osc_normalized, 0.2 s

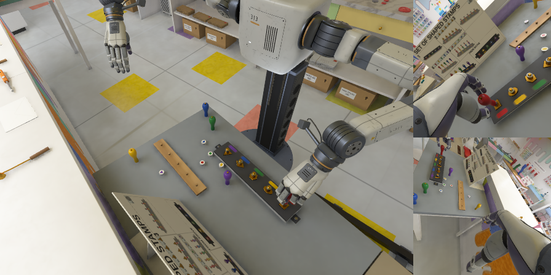R 540 -319 1113, 0 0 -100, 65 76 0, 96, tips 15 -12 123, 21 106 124, 4 106 125, -13 107 122, -28 104 102. L 500 408 962, -1 0 -100, -98 21 1, 33, tips 15 -23 124, 24 -71 125, 6 -71 125, -10 -40 66, -22 -39 60. Base. Camera 885 500 1638, -42 -48 -77, -71 70 -5

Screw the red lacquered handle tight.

[0.000, 0.000, 0.000, 0.000, 0.000, 0.000, -1.00, 0.000, 0.000, 0.000, 0.000, 0.000, 0.000, 0.000, 0.000, 0.000, 0.000, 0.000, 0.000, 0.000, 0.000, 0.000, 0.000, -0.004, 0.004, 0.008, -0.006, 0.472, 0.31, 0.000, 0.000, 0.000, 0.000, 0.000, 0.000, 0.000, 0.000, 0.000, 0.000, 0.000, 0.000, 0.000, 0.000, 0.000, 0.000, 0.000, 0.000]
